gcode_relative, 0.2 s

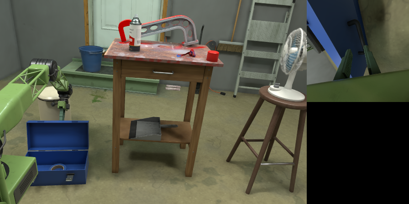R 972 93 272, -61 -6 -79, 79 9 -61, 33. Base. Camera -526 -529 1203, 90 -1 -43, 2 -100 8

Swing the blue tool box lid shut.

G91 G1 X-10.4 Y-1.7 Z-30.4 A0.8 B3.1 C1.1 S32.5
